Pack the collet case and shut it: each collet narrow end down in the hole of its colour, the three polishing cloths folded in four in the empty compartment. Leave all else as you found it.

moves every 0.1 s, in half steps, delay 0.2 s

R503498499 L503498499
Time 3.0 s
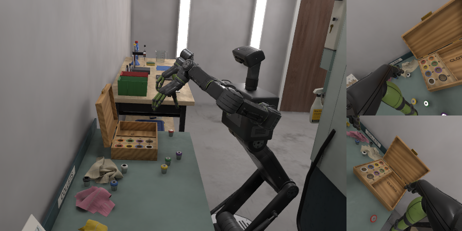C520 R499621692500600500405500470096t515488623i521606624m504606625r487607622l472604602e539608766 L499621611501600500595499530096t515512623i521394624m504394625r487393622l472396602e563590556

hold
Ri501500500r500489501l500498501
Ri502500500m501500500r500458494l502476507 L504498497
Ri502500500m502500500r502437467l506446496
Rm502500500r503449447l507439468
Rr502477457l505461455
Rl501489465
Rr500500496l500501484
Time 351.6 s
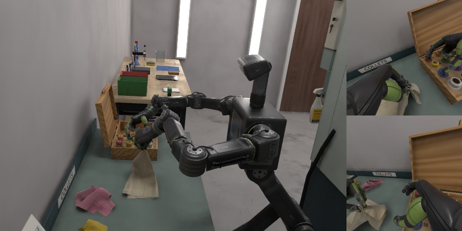C520 R464661612505568427400500494066t515506624i524587625m506587625r490540566l479539560e545638697 L475658577498592538600500505000t515462625i526452625m506449625r490457556l478458551e527625488

R503500495 L499490488504498500500
hold
hold
hold
hold
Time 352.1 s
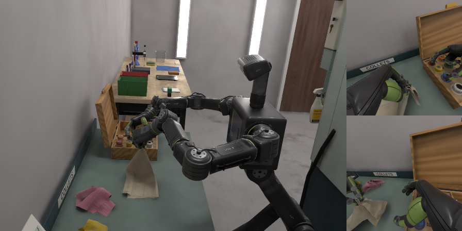C520 R464661611505567426400501494066t515506624i524587625m506587625r490540566l479539560e545638697 L474656575497591542600500507000t515462625i526452625m506449625r490457556l478458551e528625485

hold
R502496496
hold
hold
hold
hold
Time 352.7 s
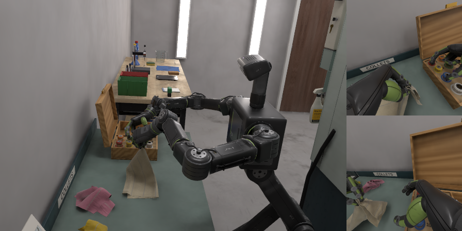C520 R464661610505567426400501494066t515506624i524587625m506587625r490540566l479539560e545638697 L474656575497591542600500507000t515462625i526452625m506449625r490457556l478458551e528625485

R511500492500510500500t500504500i500498500m500498500
R520502484500518500500t501514499i499493500m500494499r500500498l500501498
R529504479499524502500t500507500i500496500m500497500r499500500l500500499
R533504477497530501500t501516498i499490500m500491499r500500498l500500498
R535506473497532501500t499495500i500501500m500500501r500500501l500500501
R532504474497532501500
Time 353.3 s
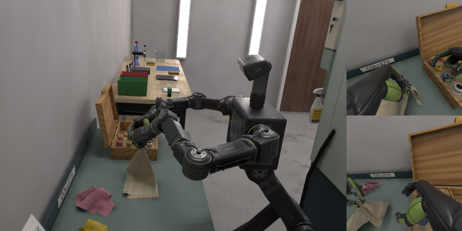C520 R468662607494567426400500508052t515516624i524582625m506583625r490540565l479539559e547639698 L474656575497591542600500507000t515462625i526452625m506449625r490457556l478458551e528625485

R529506472497532501500
R527508471497530501500m500502500
R526512469498528499500
R524516465500526500500
R517516468500520500500
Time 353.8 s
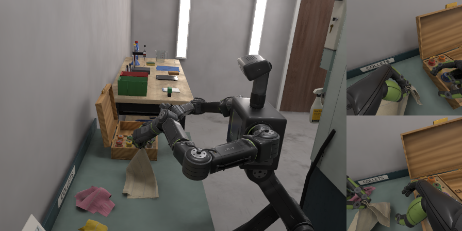C520 R475664600472565429407500537057t514511624i523583625m506583626r490540566l479539560e543648692 L474656575497591542600500507000t515462625i526452625m506449625r490457556l478458551e528625485

R512514470500514500500e473514465
R511512467500510500500e458460477
R511512472500510500500e443406483
R506516481500512500500e440380477
R505518482500514500500e445396459
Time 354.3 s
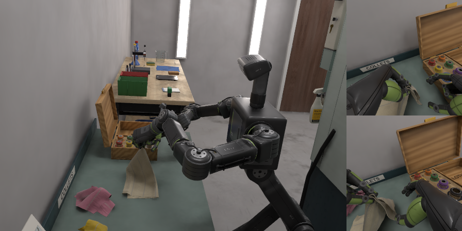C520 R479668591462564434414500551057t514511624i523583625m506584626r490540566l479539560e533643684 L474656575497591542600500507000t515462625i526452625m506449625r490457556l478458551e528625485

R505516482501512498500e459434455
R504512484501508498500e474474463
R504508488501506498500e485494478
Re493500487 L502496501
hold
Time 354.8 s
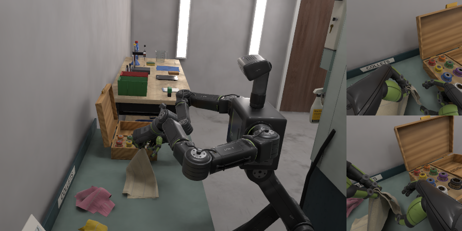C520 R479673587455565438419500558057t514511624i523583625m506584626r490540566l479539560e524628676 L474656574497591542600500507000t515462625i526452625m506449625r490457556l478458551e528625485

hold
hold
hold
hold
hold
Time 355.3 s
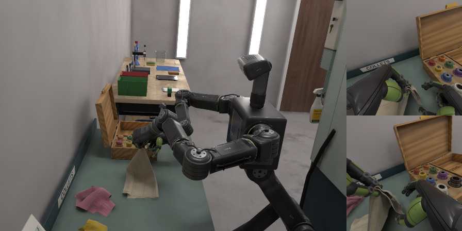C520 R479673586455565439420501560057t514511624i523583625m506584626r490540566l479539560e523628675 L474655575497591542600500507000t515462625i526452625m506449625r490457556l478458551e528625485

hold
R497506494t501504500i500498500m500498499e493492487
R492514486t501515499i500493500m500493499r500500498l500500498e487486474
R489518483t501506500i500497500m500498500r500499500l501500500e484482471
R490518481t501516498i500491499m500492499r500500498l500500498e483478468
R489516483t500495500i501500500m500499500r500500501l500500501e485480469
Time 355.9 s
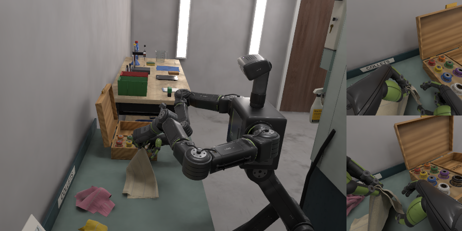C520 R478676585455565439420501559045t515519624i523579625m506579625r490540565l479539559e520625671 L474655575497591542600500507000t515462625i526452625m506449625r490457556l478458551e528625485

R490516485i500501500e487486470
R495512488t499490501e492496477
R498506492e494498485
hold
hold
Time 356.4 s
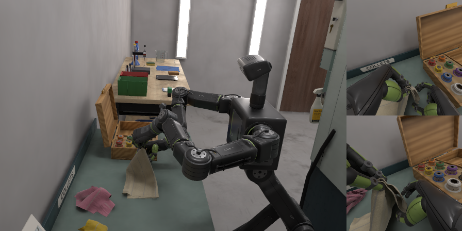C520 R475680580455565438419501559047t515516624i524578625m506578625r490540566l478539559e517622665 L474655575497591542600500507000t515462625i526452625m506449625r490457556l478458551e528625485

hold
hold
hold
R502498501
hold
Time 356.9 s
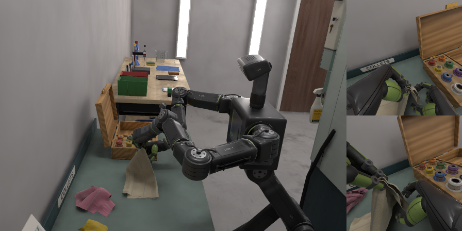C520 R475680580455565439420501559048t515515624i523578625m506578625r490540566l478539559e517622665 L474655575497591542600500507000t515462625i526452625m506449625r490457556l478458551e528625485

R504498502
hold
R502498501
hold
hold
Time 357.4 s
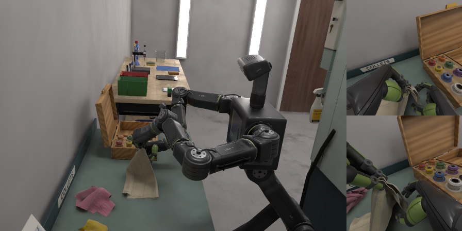C520 R475680581455565439419501559048t515515624i523578625m506578625r490540566l478539559e518622665 L474655575497591542600500507000t515462625i526452625m506449625r490457556l478458551e528625485

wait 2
Rt500506500i500495500m500496500
hold
R502498501m500496500
Rt500504500i500496500m500496500
Rt500504500i500496500m500496500
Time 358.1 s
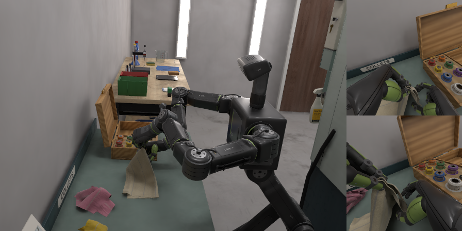C520 R475680581455565439420501559038t515520624i523573625m506574625r490540566l478539559e518622665 L474655575497591542600500507000t515462625i526452625m506449625r490457556l478458551e528625485

Rm500496500
Rt500504500i500496500m500496500
Rt500504500i500496500m500496500
Rt500504500m500496500
Rt500504500i500496500m500496500
Rt500504500i500496500m500496500
